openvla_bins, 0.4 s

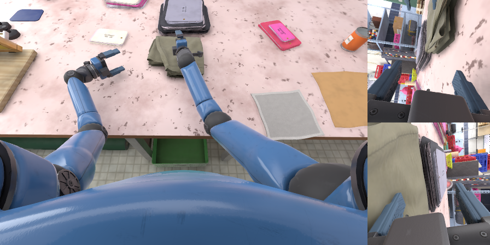R -27 -431 812, -17 -74 65, -5 -66 -75, 90. L -330 -317 771, 73 -55 42, -10 52 85, 90. Base. Head 0 64. Camera 646, 0 -44 -90

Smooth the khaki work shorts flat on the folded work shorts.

123 134 103 128 128 128 244 128 128 128 128 128 128 244 128 128 128 128 128
